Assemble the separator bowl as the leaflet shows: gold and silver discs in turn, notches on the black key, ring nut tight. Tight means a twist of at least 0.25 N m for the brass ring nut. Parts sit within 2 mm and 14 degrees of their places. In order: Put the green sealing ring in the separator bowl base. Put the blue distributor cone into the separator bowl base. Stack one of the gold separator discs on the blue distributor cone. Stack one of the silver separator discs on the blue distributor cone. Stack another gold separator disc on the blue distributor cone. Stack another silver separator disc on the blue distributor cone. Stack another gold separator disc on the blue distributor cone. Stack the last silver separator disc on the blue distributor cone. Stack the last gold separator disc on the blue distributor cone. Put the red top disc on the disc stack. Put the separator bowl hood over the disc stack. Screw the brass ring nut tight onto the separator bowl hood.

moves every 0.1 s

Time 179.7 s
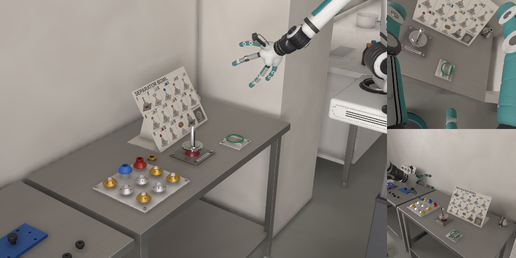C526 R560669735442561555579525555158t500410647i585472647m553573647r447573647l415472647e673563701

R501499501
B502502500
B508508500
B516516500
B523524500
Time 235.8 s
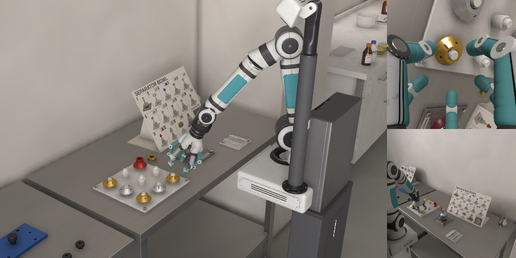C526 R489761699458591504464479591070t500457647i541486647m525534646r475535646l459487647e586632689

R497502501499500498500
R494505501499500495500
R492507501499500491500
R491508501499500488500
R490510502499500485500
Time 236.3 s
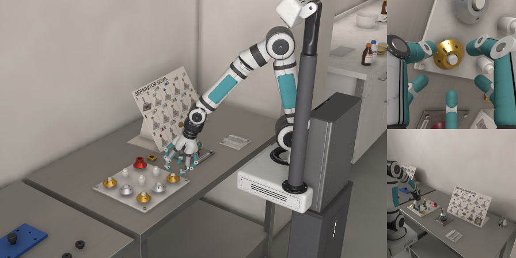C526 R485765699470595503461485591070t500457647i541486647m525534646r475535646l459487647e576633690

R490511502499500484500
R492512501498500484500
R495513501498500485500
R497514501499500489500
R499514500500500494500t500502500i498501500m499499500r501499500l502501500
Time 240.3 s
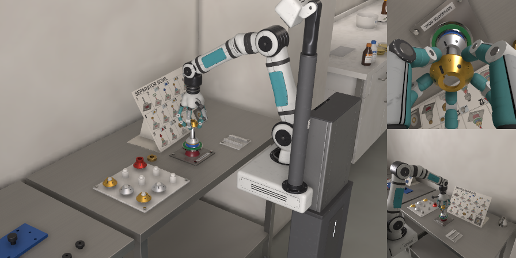C526 R502746760500600500418500557054t500466646i533489646m521528646r479528646l467489646e574635705

R501516500
R502519500
R502521499
R501522500
R501522500
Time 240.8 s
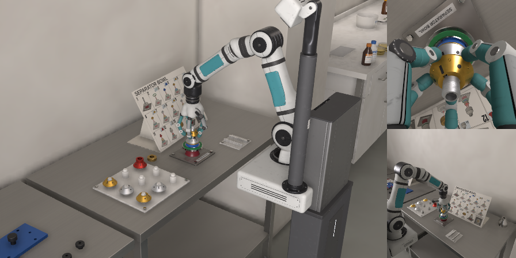C526 R502758760500600500417500556054t500466646i533489646m521528646r479528646l467489646e569638708

R502519500
R502513500
R502509500
R501507500t500507498i490504497m493492497r506492497l511504496
Rt500502499i497501499m498497499r502497499l504502499
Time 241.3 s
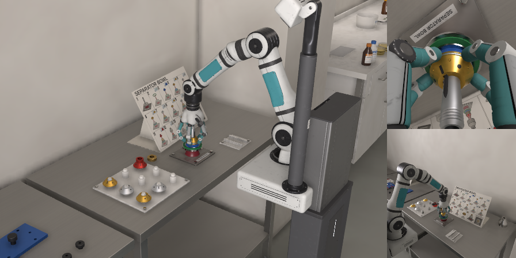C526 R502764760500600500417500556054t500466646i533489646m521528646r479528646l467489646e566639711

Rt500499500i501500500m500501500r500501500l499500500
hold
Rt500499500i501500500m500501500r500501500l499500500
Rt500499500m500501500r499501500l499500500
Rt500497500i503499500m502502500r498502500l497499500
Rt500497500m502503500r498502500l497499500
Rm502502500
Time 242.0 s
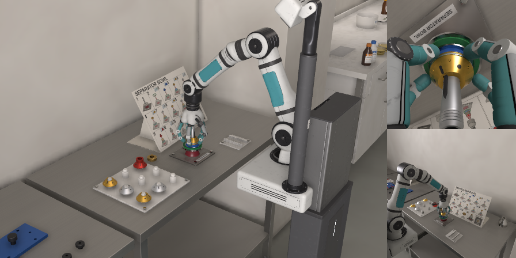C526 R502765760500600500417500556063t500461646i537488646m524532646r476532646l463488647e566639711

Rt500498500i502499500m500501500r500501500l498499500
hold
Rr500501500
Rm500501500
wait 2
R501492500
R501482500
R501469500
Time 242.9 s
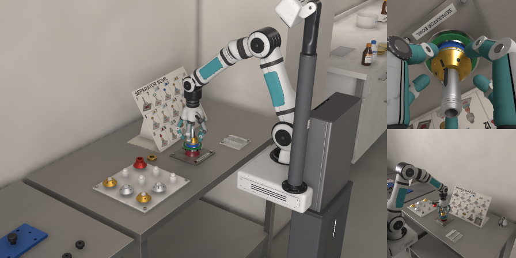C526 R502761760500600500417500556065t500460646i538487646m524533646r476533646l462487647e567638710

R502460499t500498500i502500500m501501500r499502500l498499500
R501455495500501501500t500497500i503499500m502502500l497499500
R498456489501502502500
R496471478504504506500r499501500
R495488469506506511500
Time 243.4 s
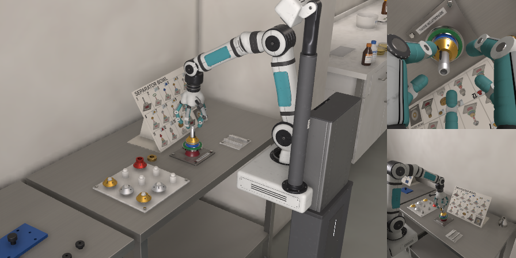C526 R500740753493600505420492560070t500457646i541487647m525535646r475535646l459486647e579633700

R495498467506509513500
R495502469504510514500
R495504470502510515500
R495505471501510515500
R495505471500510515500
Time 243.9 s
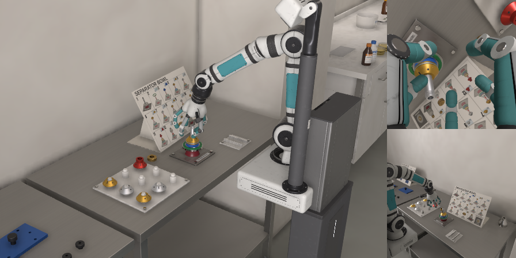C526 R496741737471595514437470571070t500457646i541486647m525535646r475535646l459486647e593631689

R495505472498509515500
R495505472497509515500
R495506471495509514500
R494507467492509511500
R493507465489510507500
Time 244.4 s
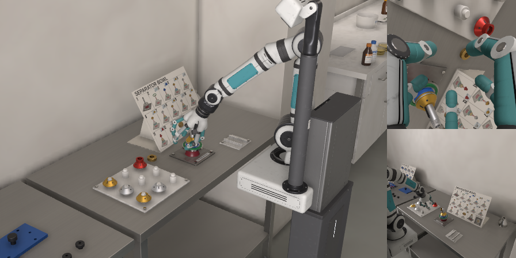C526 R492745721451586516460462583070t500457646i541486647m525535646r475535646l459486647e601631686

R492506465486509503500
R491507465484509501500
R490508464485510500500
R490509462486510500500
R489511460486511499500
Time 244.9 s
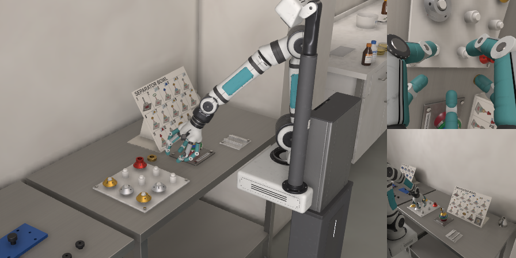C526 R485750698450587502481487597070t500457646i541486647m525535646r475535646l459486647e596631688

R487513460487512498500
R485517464491509499500
R485520471495506499500
R489518483497503499500
R492513493
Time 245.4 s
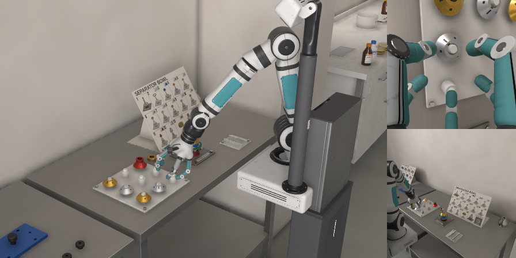C526 R478760683452588498494499600070t500457646i541486647m525535646r475535646l459486647e581632688

R497507498
hold
hold
hold
R496502500500500498500
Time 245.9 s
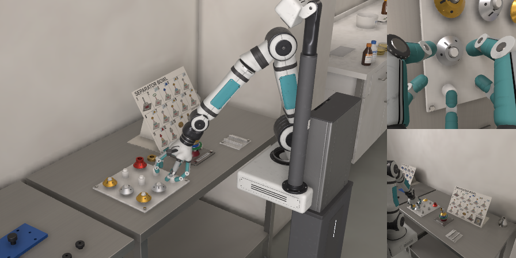C526 R477761682452588498494500600070t500457646i541486647m525535646r475535646l459486647e578633688

R492505500500500494500
R490507500501500490500
R489508500501500486500
R489510500501500483500
R488511500501500482500
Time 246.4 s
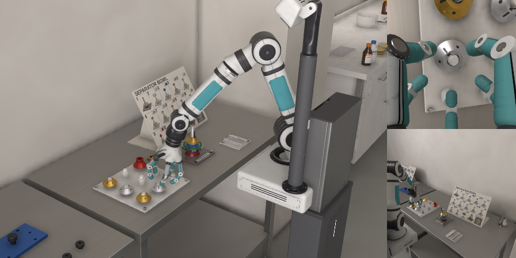C526 R471766682475597499494499600070t500457646i541486647m525535646r475535646l459486647e565637687

R490512500501500482500
R492513500501500484500
R495514500500500488500
R499514500500500491500t500501500i499501500m499499500r501499500l502501500
R501513500t500504500i496502500m497496500r503496500l505502500
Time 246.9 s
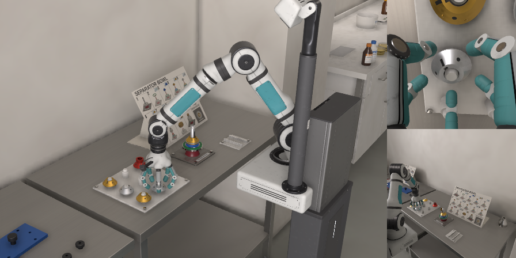C526 R468775682500600500494500600069t500457646i541487646m525535646r475534646l459487647e547645686

R501511500m495494500
R501506500t500504500i495501500m497496500l505502500
R501502500500500500500t500504500i495501500m497496500r503496500l505502500
R501500500t500504500i495501500m498497500l505502500
Rt500504500r502496500
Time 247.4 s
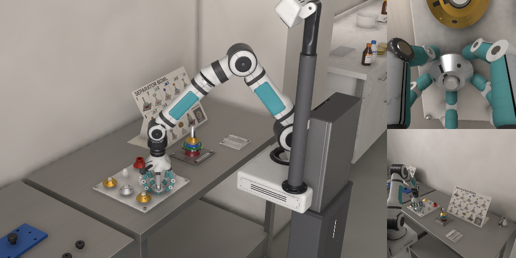C526 R468777682500600500494500600057t500463646i535489647m521529646r479530646l466489647e545647686

Rt500502499i497501499m498497499r502497499l504501498
Rt500505498i491503497m494492497r506492497l510503496
R502498500t500509496i485505494m490487494r509488494l516505493
R502492500i486505494l515505494
R501484501
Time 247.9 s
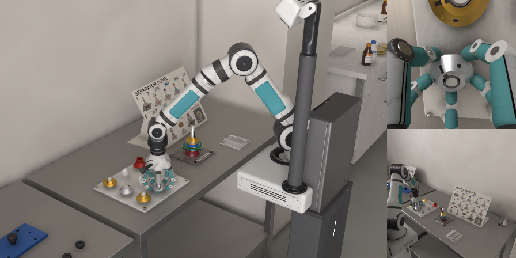C526 R468775682500600500494500600054t500465646i533489646m521528646r479528646l467489646e546646686

R501475502l514505495
R503468505500499500500
R508465515500495500500
R513465527500491500500
R516470536500488500500
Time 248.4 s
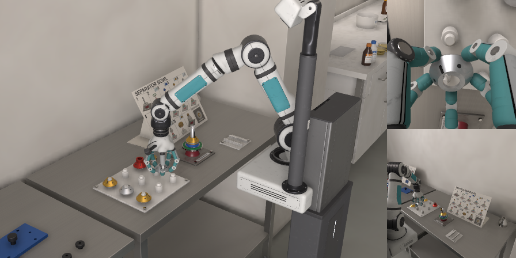C526 R472758690500600500484500599053t500465646i533489646m521528646r479528646l467489646e557640689

R518476541500485500500
R519481543500483500500
R519482544501483499500
R520483544501483499500
R520484544501483500500
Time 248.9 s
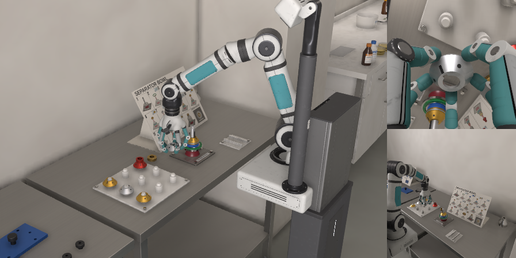C526 R482748714500600499454500589053t500465646i533489646m521528646r479528646l467489646e568636694

R520484545501483500500
R520485545500483499500
R520488546500483500500
R520491546501483500500
R520494546501483500500
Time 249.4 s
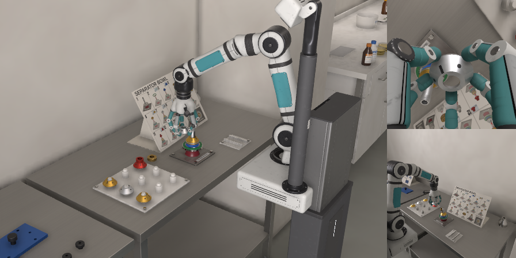C526 R493742740500600499427500569053t500465646i533489646m521528646r479528646l467489646e575634698

R520496546501484500500
R519500542501489500500
R516503536501494499500
R512503526501497499500
R508502516
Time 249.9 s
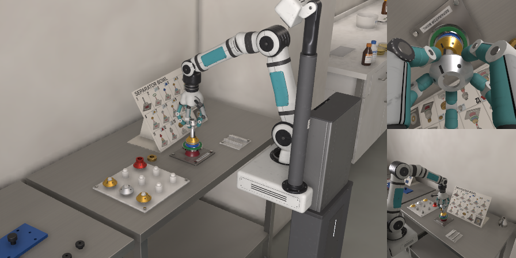C526 R501742758500600500418500557053t500465645i533489646m520528646r479528646l467489646e574635704

R505500508
hold
hold
hold
hold
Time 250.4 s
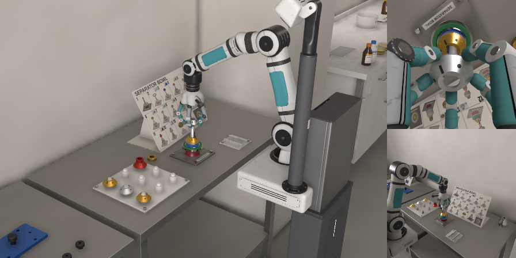C526 R502743760500600500418500557053t500465645i533489646m520528646r479528646l467489646e574635704

R501505500
R501511500i487504495r509490495l513506495
R501514500
R502516500
R502518500
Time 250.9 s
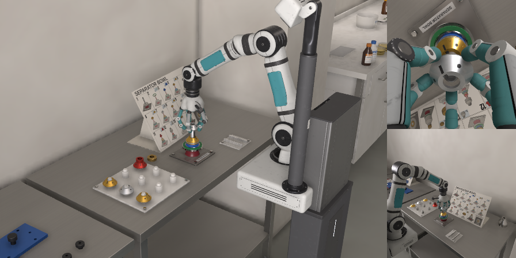C526 R502749760500600500418500557053t500465645i533489646m521528646r480528646l467490646e572636706

R502520500
R501521500
R501521500
R502517500
R502512500m490489494l513505495
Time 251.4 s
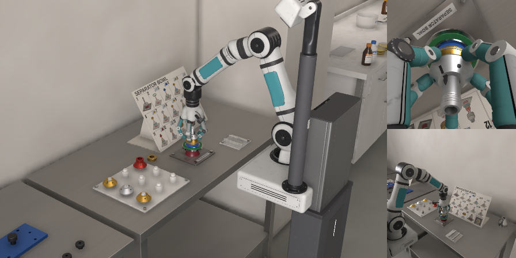C526 R502761760500600500418500557053t500465645i533489646m521528646r480528646l467490646e567638710

R502509500500500501500
R501507500t500506498i490504496m492492495r506492496l510504496
Rt500502499i497501499m497497499r502497499l504501499
R501500500t500499500i501500500m500500501r500501500l499500500
Rm501500500
Rt500499500i501500500m501501500r500501500l499500500
Rt500499500i501500500r500501500l499500500
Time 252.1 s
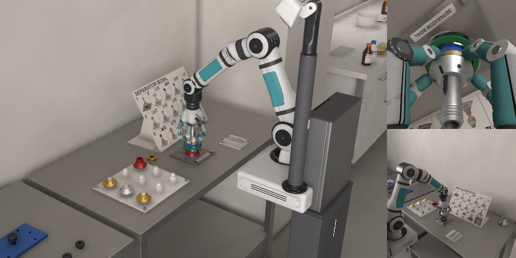C526 R502764760500600500418500557058t500463646i535488646m522529646r479530646l465489646e566639711

Rt500498500i502499500m501502500r499502500l498500500
Rt500498500
Rt500499500
Rt500499500i502500500m501502500r499501500l498499500
Rr499501500
Rt500498500
Rt500499500i501500500r499501500l499499500
R501498500t500499501
R501491500m500501500
R501481500
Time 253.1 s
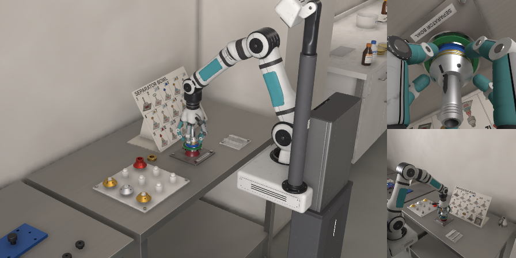C526 R502762760500600500418500557064t500460646i538488646m524532646r477533646l462487646e567639710

R501469500
R501460499t500498500i502499500m501502500r499502500l498499500
R499456493500500501500t500497500i503499500m502502500r498502500l497499500
R496458484502499502500
R492473470505498507500
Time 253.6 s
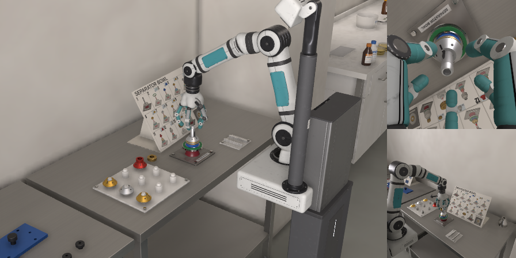C526 R500742757498600502418497557069t500457647i540487646m525534646r475534646l460487646e576634702

R489491458507496512500
R488501455507495515500
R488504456506494516500
R489506457505493516500
R489508457504493517500
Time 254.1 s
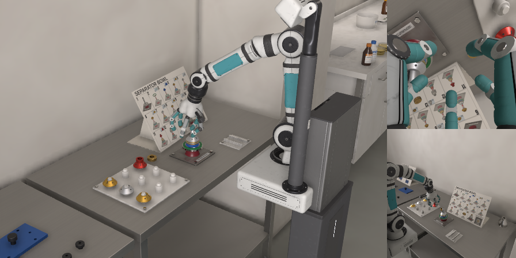C526 R492741733471595513417468546070t500457647i541487646m525535646r475535646l459486646e592631690

R488508457503493517500
R487508457502493516500
R486508455499492511500
R485508452496491506500
R484509451494491503500
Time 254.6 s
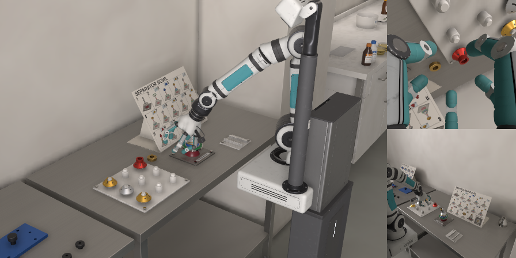C526 R485745711449585510421449535070t500457647i541487646m525535646r475535646l459486646e596631688

R483509451493491501500
R483509451494491499500
R483509451496491499500
R482511452498492500500
R481513453499493500500
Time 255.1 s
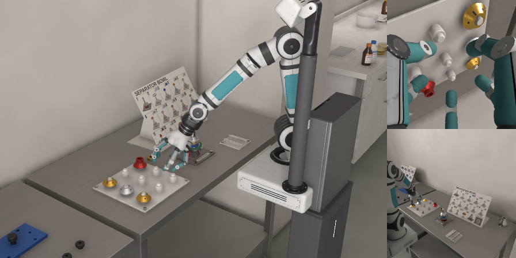C526 R475750683448586495417451526070t500457647i541487646m525535646r475535646l459486646e584632688

R481516459499495500500
R482518467500497500500
R486517480500498500500
R491514491
R496507498
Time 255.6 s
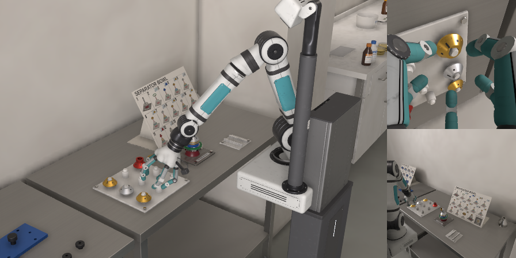C526 R465760666449586492415452521070t500457647i541487646m525535646r475535646l459486646e569635684

hold
hold
R498502500500500498500
R494505499501500495500
R492506498502500492500
